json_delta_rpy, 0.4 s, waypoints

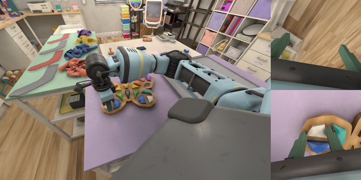R 493 -152 38, 1 2 -100, 97 -24 0, 43. L 413 336 286, 0 0 -100, 0 100 0, 110. Base. Head -43 46. Camera 197 -55 431, 51 -47 -72, -68 -73 0

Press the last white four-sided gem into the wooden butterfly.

{"right": {"position": {"x": -0.3, "y": 0.1, "z": -13.0}, "rotation": {"roll": 0.0, "pitch": 0.1, "yaw": 0.0}, "grip": 0.32}, "left": {"position": {"x": 0.6, "y": 0.0, "z": -0.3}}, "base": {"forward": 0.0, "left": -0.1, "turn_left": 0.0}, "head": {"pan": 0.1, "tilt": 0.0}}
